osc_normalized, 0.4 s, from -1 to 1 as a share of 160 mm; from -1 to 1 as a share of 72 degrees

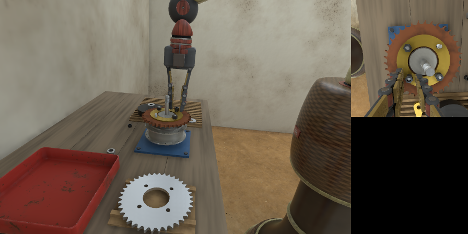R 622 140 132, 0 0 -100, 98 18 0, 22. Camera 465 744 356, 23 -89 -40, -96 -28 6

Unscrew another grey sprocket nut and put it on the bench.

[0.002, -0.006, 0.002, -0.002, -0.001, -0.693, 0.67]
